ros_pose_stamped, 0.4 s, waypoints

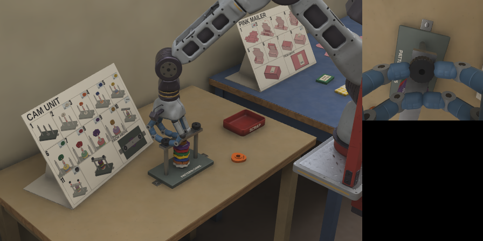R 692 424 904, 0 0 -100, 97 26 0, 21, tips 18 -19 131, 18 18 131, -18 7 125, -18 -7 126. Base. Camera -290 1374 1746, 61 -62 -49, -71 -70 1
pose: {position: {x: 0.6919, y: 0.4244, z: 0.9038}, orientation: {x: -0.609, y: -0.793, z: 0.001, w: 0.001}}
gripper: {position: 0.0211}
thumb: {thumb_x: 0.0184, thumb_y: -0.0188, thumb_z: 0.1306}
index: {index_x: 0.0184, index_y: 0.0183, index_z: 0.1306}
middle: {middle_x: -0.0184, middle_y: 0.0065, middle_z: 0.1255}
ring: {ring_x: -0.0184, ring_y: -0.0066, ring_z: 0.1255}
base: {forward: 0.0000, left: 0.0000, turn_left: 0.000}

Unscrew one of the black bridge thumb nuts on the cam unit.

pose: {position: {x: 0.7032, y: 0.4369, z: 0.9029}, orientation: {x: -0.155, y: -0.988, z: 0.001, w: 0.002}}
gripper: {position: 0.0066}
thumb: {thumb_x: 0.0184, thumb_y: -0.0092, thumb_z: 0.1261}
index: {index_x: 0.0184, index_y: 0.0002, index_z: 0.1220}
middle: {middle_x: -0.0184, middle_y: 0.0025, middle_z: 0.1234}
ring: {ring_x: -0.0184, ring_y: -0.0026, ring_z: 0.1234}
